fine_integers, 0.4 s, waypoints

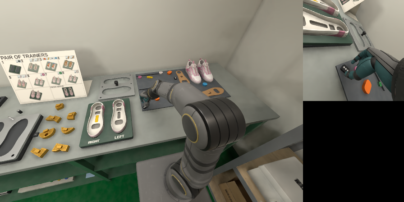R 466 88 864, -1 0 -100, 87 50 0, 18, tips 13 18 105, 13 61 106, 5 36 62. Base. Head -12 48. Camera 17 143 1390, 65 -14 -74, -21 -98 0
46564,8842,86443,-15703,-27137,5,1771,1285,1818,10451,1275,6054,10551,514,3646,6213,0,0,0,-2091,8390

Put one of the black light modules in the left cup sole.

46545,8894,83994,-15731,-27216,-5,1783,1302,1804,10453,1266,6009,10506,510,3691,6214,1,-23,0,-2086,8391
